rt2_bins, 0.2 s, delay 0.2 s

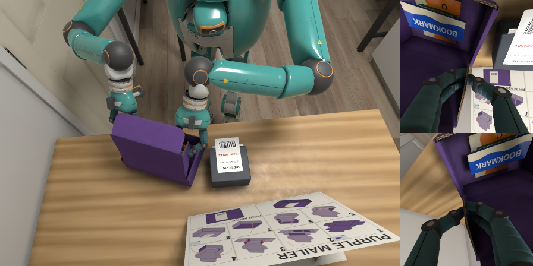R 588 -119 155, 54 0 -84, 21 97 13, 0, tips 0 -7 143, 12 5 145, -12 9 146. L 589 84 154, 55 -3 -83, -17 97 -15, 0, tips 0 7 143, 12 -6 145, -12 -9 146. Base. Camera 809 241 789, -40 -20 -89, -30 95 -8

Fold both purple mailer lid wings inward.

0 121 128 121 131 103 140 255 128 128 128 128 128 128 128 128 128 120 129 121 124 104 116 255 128 128 128 128 128 128 128 128 128 128 128 128
